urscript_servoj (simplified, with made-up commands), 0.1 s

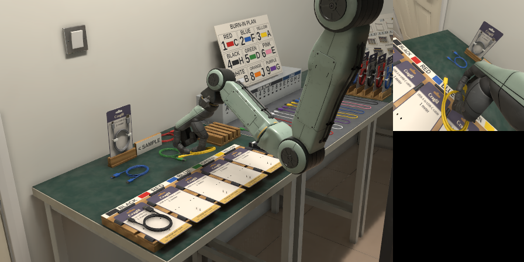R joints 20 9 112 17 -98 -12, 550 -79 69, -18 16 -97, 98 4 -18, 0, tips 23 44 128, 26 66 130, 8 54 76, -13 52 67. Torso joints 665. Base. Camera -150 1061 679, 48 -80 -37, -87 -50 -4
servoj([0.3407, 0.1645, 1.9556, 0.2973, -1.7150, -0.2122])
rq_move(255)
set_thumb([0.023, 0.044, 0.128])
set_index([0.026, 0.066, 0.130])
set_middle([0.008, 0.054, 0.076])
set_ring([-0.013, 0.052, 0.067])
set_torso([0.665])
set_base([0.000, 0.000, 0.0000])

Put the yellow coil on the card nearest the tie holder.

servoj([0.4581, 0.0808, 2.0246, 0.3035, -1.6508, -0.2518])
rq_move(254)
set_thumb([0.024, 0.053, 0.123])
set_index([0.027, 0.055, 0.123])
set_base([0.000, 0.000, -0.0005])
